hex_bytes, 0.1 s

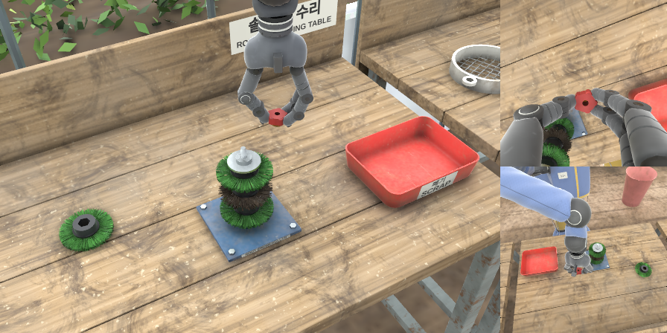R 27 611 834, 0 100 0, 100 0 7, 21, tips 0 -22 176, 15 22 177, -15 22 177. Base. Camera 746, -3 67 74, 100 4 0

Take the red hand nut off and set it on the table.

81880B8FE80080398AF54800800800800800800800800800800800800
